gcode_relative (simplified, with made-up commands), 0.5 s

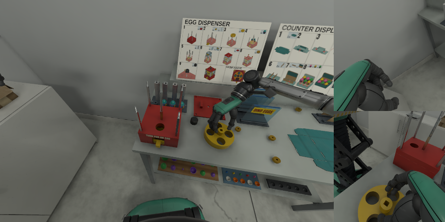R 393 -280 866, -43 -2 -90, -3 100 0, 48, tips 15 16 124, 24 78 125, 6 78 125, -10 40 67, -21 39 60. L 454 441 1089, 0 0 -100, -97 25 0, 13, tips 15 -27 124, 15 -67 126, 6 -43 74, -10 -40 66, -21 -39 60. Base. Head -6 41. Camera 137 -9 1295, 66 -8 -75, -11 -99 1

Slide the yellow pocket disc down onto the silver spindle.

T1 G91 G1 X1.5 Y-0.4 Z-9.7 A0.0 B0.0 C0.0 S46.3
T1 M100 (thumb) 0.0 2.2 0.0
T1 M100 (index) 0.0 -1.3 0.0
T1 M100 (middle) 0.0 -1.0 0.0
T2 G91 G1 X0.2 Y0.0 Z-0.3 A0.0 B0.0 C0.0 S13.5
